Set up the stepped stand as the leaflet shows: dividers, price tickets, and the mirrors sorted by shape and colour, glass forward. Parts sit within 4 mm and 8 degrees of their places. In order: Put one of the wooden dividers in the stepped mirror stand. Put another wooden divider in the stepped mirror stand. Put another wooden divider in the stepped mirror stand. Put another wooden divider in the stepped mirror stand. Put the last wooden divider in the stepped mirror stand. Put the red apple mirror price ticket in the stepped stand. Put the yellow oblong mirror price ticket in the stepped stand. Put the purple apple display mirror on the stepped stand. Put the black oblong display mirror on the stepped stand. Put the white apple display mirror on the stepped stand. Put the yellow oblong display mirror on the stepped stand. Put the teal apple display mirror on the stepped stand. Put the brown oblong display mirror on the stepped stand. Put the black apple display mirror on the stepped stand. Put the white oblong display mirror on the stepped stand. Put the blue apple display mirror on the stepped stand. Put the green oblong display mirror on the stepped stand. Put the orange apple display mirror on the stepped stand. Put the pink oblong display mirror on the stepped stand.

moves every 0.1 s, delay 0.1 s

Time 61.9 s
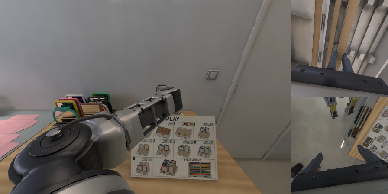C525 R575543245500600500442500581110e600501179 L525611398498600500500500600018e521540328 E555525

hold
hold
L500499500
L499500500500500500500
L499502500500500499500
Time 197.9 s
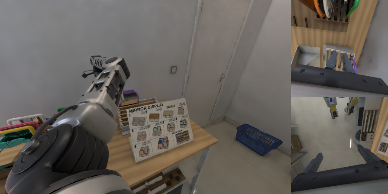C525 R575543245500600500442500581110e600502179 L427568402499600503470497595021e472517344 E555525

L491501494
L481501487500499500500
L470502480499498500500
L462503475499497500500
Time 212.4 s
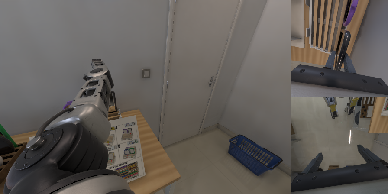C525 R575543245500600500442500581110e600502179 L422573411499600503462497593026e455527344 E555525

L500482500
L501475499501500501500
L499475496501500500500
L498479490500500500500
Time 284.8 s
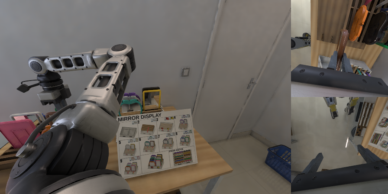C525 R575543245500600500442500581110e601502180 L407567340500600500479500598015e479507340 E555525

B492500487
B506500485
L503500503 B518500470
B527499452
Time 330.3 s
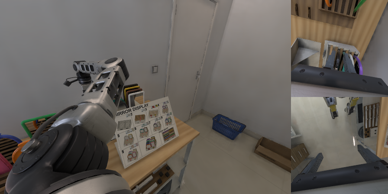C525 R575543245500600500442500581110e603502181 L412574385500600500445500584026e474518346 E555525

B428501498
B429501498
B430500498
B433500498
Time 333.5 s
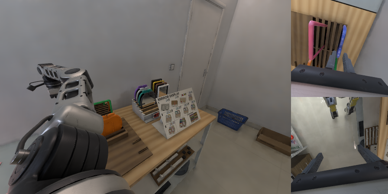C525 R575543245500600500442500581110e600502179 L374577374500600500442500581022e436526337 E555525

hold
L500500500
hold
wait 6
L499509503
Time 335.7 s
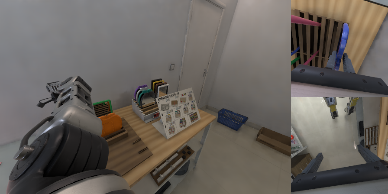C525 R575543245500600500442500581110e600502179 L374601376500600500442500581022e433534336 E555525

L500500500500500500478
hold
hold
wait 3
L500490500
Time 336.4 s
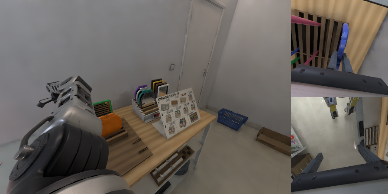C525 R575543245500600500442500581110e600502179 L373601376500600500442500581015e433534336 E555525

L500478500
L501467500501500500500
L501460499501500501500
L503454497502500502500
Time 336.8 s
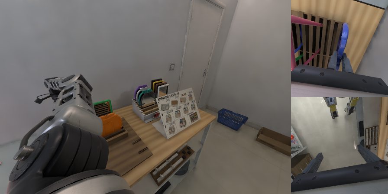C525 R575543245500600500442500581110e600502179 L373593376500600500442500581015e434531337 E555525

L504451495504500503500
L505449494505500503500
L505449493505500503500
L504450493505500504500
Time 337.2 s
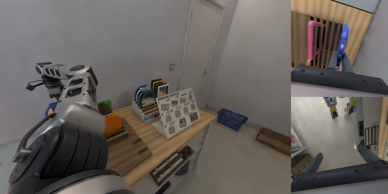C525 R575543245500600500442500581110e600502179 L375572374496600506442493581015e441522339 E555525

L504450493505500504500
L505451493504500504500
L506454494504500503500
L509464498501500501500
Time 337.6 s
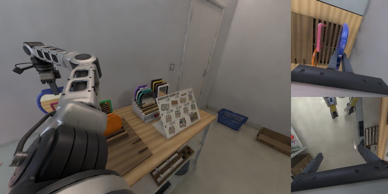C525 R575543245500600500442500581110e600502179 L377551371491599513443484580015e448513339 E555525

L513475503497500498500
L518485509493500495500
L521492511491500494500
L519496510492500494500
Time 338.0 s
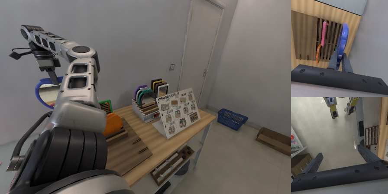C525 R575543245500600500442500581110e600502179 L383539372493599509442488581015e447508336 E555525

L515497508494500495500
L509499504496500497500
hold
hold
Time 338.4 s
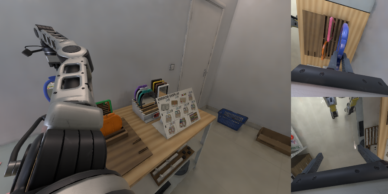C525 R575543245500600500442500581110e600502179 L389538375500600499442500581015e442508334 E555525

hold
B503500501
B512500502
B525500504
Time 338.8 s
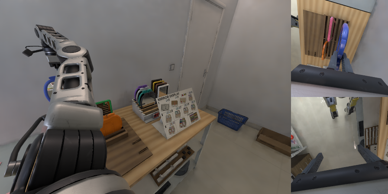C525 R575543245500600500442500581110e600502179 L389538375500600499442501581015e442508334 E555525

B538500507
B548500509
B556501510
B561501511
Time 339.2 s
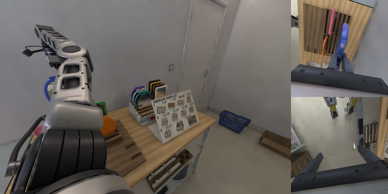C525 R575543245500600500442500581110e598502177 L389538375500600499442501581015e440508333 E555525

B564501512
B564500511
L500499500 B560500511
B554501510
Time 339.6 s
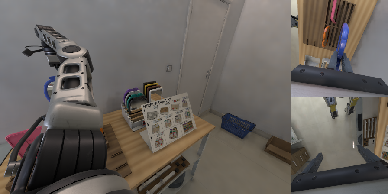C525 R575543245500600500442500581110e597502176 L389538375500600499442501581015e440508332 E555525

B545501508
B535500506
B522500504
B510500502
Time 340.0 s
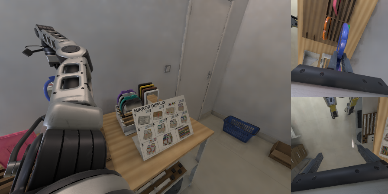C525 R575543245500600500441500581110e599502178 L389538375500600499442501581015e441508333 E555525

hold
hold
hold
hold
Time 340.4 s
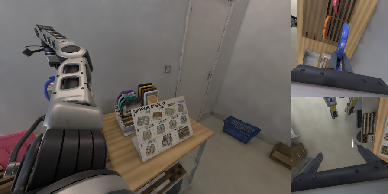C525 R575543245500600500442500581110e600502179 L389538375500600499442501581015e442508334 E555525

hold
hold
L509501503
L521504507
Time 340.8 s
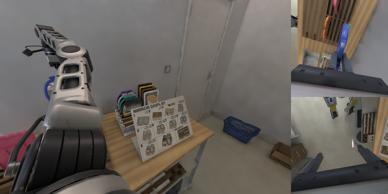C525 R575543245500600500442500581110e600502179 L389538375500600499442501581015e442508334 E555525

L533507511e539497510
L541512512e546490507
L546517512e549493506
L547520511e547501506
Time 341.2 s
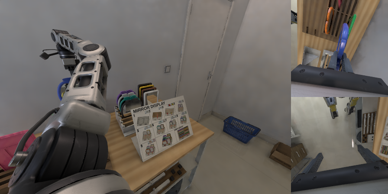C525 R575543245500600500442500581110e600502179 L404542380500600500442500581015e457507338 E555525

L547521511
L547521511500501500500
L547521511500502500500
L546521511500502500500
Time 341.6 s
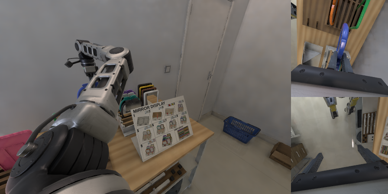C525 R575543245500600500442500581110e600502179 L424552385500600500443500582015e477509341 E555525

L546521512500502499500
L545521512500502499500
L545521514500503500500
L544522515500503500500
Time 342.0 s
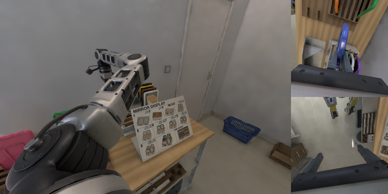C525 R575543245500600500442500581110e600502179 L444561391500600500445500584015e492514340 E555525

L544522518
L543522519500502500500
L541522521
L538521522500502500500
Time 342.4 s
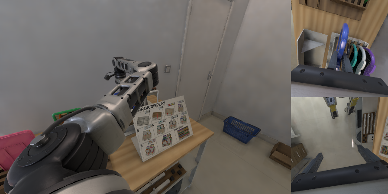C525 R575543245500600500442500581110e600502179 L462571399499600499448500586015e500520338 E555525

L532519522
L525515519
L518511514501500499500
L511507510
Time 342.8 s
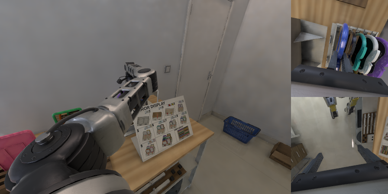C525 R575543245500600500442500581110e600502179 L475579408500600499449501586015e500526340 E555525

L506503505
hold
hold
hold
hold
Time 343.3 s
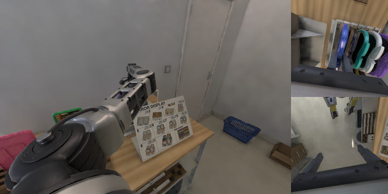C525 R575543245500600500442500581110e600502179 L477580410500600500449500586015e499528341 E555525

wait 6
L499504500
L498508501
L498509502
L498508503
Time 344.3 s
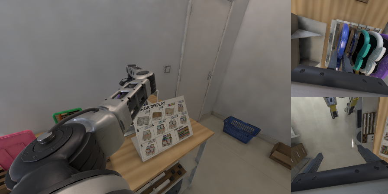C525 R575543245500600500442500581110e600502179 L477582410500600500449500586015e499529341 E555525

L497506505
L497505506
L498506504
L499509501
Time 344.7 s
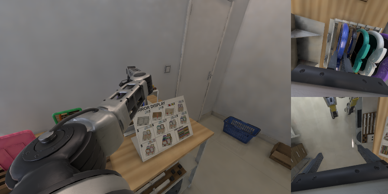C525 R575543245500600500442500581110e600502179 L476585412500600500449500586015e496531342 E555525

L500514499
L501519499501500501500
L501519499
L501517499
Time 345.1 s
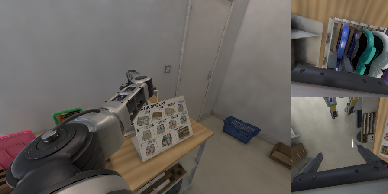C525 R575543245500600500442500581110e600502179 L476592412500600500449500586015e496534342 E555525

L500513499
L500509499
L500504500
L500501500
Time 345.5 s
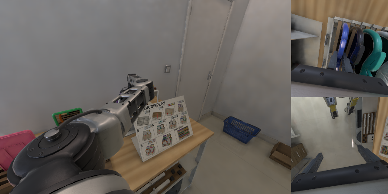C525 R575543245500600500442500581110e600502179 L476597411500600500449500586015e497537342 E555525

hold
hold
L501500500500500500510
L501500500500500500506
hold
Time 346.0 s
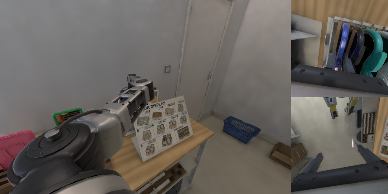C525 R575543245500600500442500581110e600502179 L476597411500600500449499586025e497537342 E555525

hold
hold
hold
L499489500
L499477500
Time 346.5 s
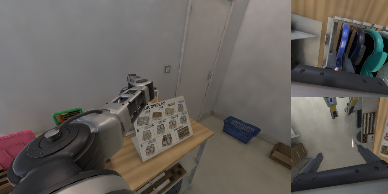C525 R575543245500600500442500581110e600502179 L476597411500600500449500586021e497537342 E555525

L500468500
L500466499
L495468498
L488472495500500500505
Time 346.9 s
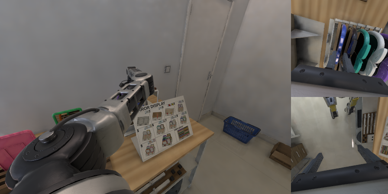C525 R575543245500600500442500581110e600502179 L476583411500600501449499586021e497531342 E555525

L474480490
L462487485
L452493482
L448496481
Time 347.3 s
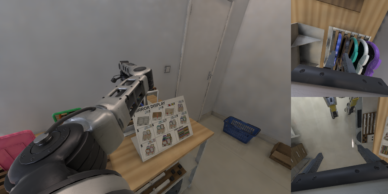C525 R575543245500600500442500581110e600502179 L463575406500600501449499586026e496525341 E555525

L447498480
L448499480
L447499480
L447498480499499500500
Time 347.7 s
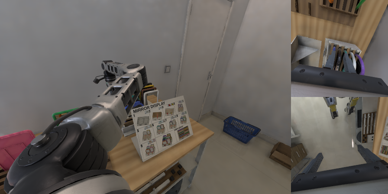C525 R575543245500600500442500581110e600502179 L441575397500600501449499586026e490523343 E555525

L447498480
L447499481
L448499481
L448498480
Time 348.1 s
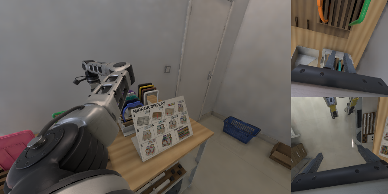C525 R575543245500600500442500581110e600502179 L418574389500600500449500586026e477521345 E555525

L448498480
L447499480
L448499481
L449498481
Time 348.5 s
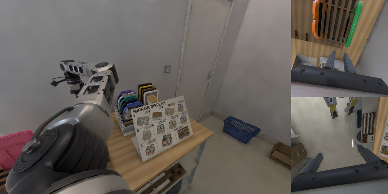C525 R575543245500600500442500581110e600502179 L396573380500600500449500586026e460522344 E555525

L455498483
L462499486
L472500490
L482500493
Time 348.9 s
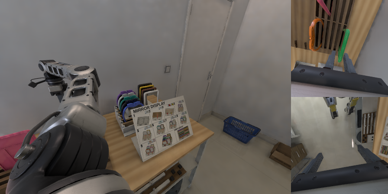C525 R575543245500600500442500581110e600502179 L378572373500600499449501586026e443524340 E555525

L491500497
hold
hold
hold
hold
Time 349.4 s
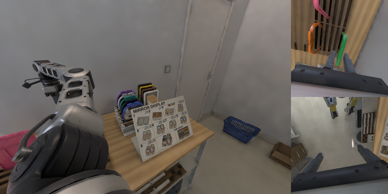C525 R575543245500600500442500581110e600502179 L374573371500600500449500586026e438526338 E555525

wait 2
L502508504
L504516509500499500500
L505522511
L505524510
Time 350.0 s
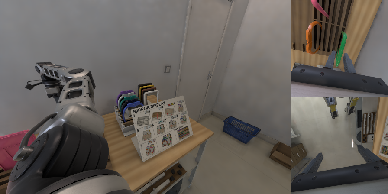C525 R575543245500600500442500581110e600502179 L375576373500600500448500586026e438527339 E555525

L503523506
L501520502
L500516500
L501513500
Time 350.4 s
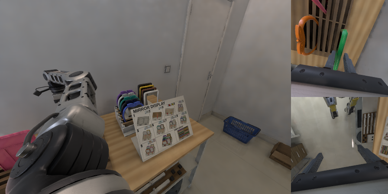C525 R575543245500600500442500581110e600502179 L376586376500600500448500585026e438529339 E555525

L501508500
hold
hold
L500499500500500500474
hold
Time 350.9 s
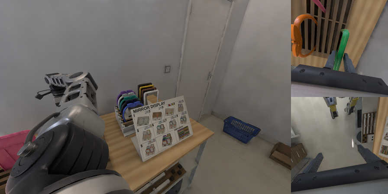C525 R575543245500600500442500581110e600502179 L377589376500600500448500585026e439530339 E555525

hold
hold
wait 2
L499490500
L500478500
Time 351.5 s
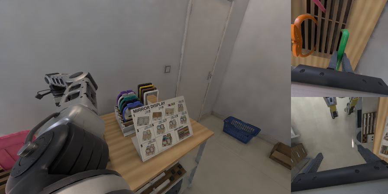C525 R575543245500600500442500581110e600502179 L377589376500600500448500585015e439530339 E555525

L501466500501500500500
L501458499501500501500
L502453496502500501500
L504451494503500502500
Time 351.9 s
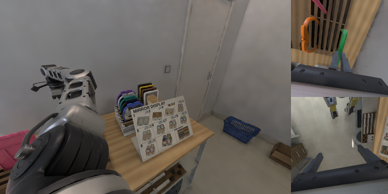C525 R575543245500600500442500581110e600502179 L377576376499600501448499585000e439527339 E555525

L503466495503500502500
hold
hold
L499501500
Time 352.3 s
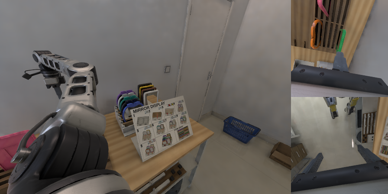C525 R575543245500600500442500581110e600502179 L378562374497600504448495585000e442521339 E555525

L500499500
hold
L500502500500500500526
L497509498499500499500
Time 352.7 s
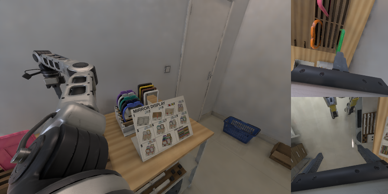C525 R575543245500600500442500581110e600502179 L378562374497600504448495585000e442521339 E555525

L495515497
L494520495498500499500
L494520495497500499500
L495517496498500498500
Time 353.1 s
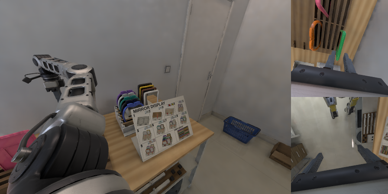C525 R575543245500600500442500581110e600502179 L376567373498600502448497585026e440523339 E555525

L496512498499500499500
L498506499
hold
hold
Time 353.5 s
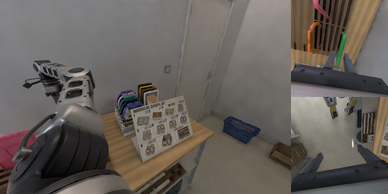C525 R575543245500600500442500581110e600502179 L374573372500600500448500585026e438526338 E555525

hold
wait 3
L502507504
L504516508
L505522510
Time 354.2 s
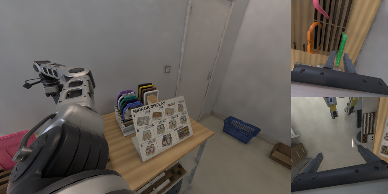C525 R575543245500600500442500581110e600502179 L375574372500600500448500585026e438526339 E555525

L505523509500500499500
L503522506
L501520502
L500517500
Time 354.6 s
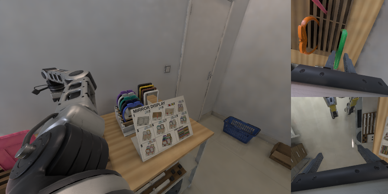C525 R575543245500600500442500581110e600502179 L376583376501600500448500585026e438529339 E555525

L500513500
L500507500
hold
hold
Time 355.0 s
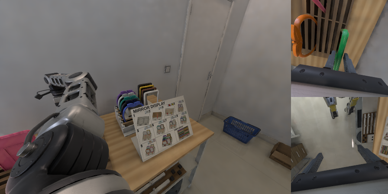C525 R575543245500600500442500581110e600502179 L376589376501600500448500585026e438530339 E555525

L500500500500500500474
hold
hold
hold
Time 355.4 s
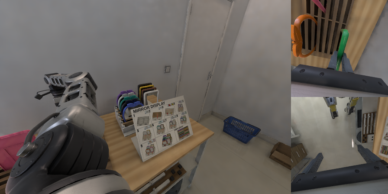C525 R575543245500600500442500581110e600502179 L376589376501600500448500585015e438530339 E555525

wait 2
L500489500
L500478500
L501466500
L501459499501500501500
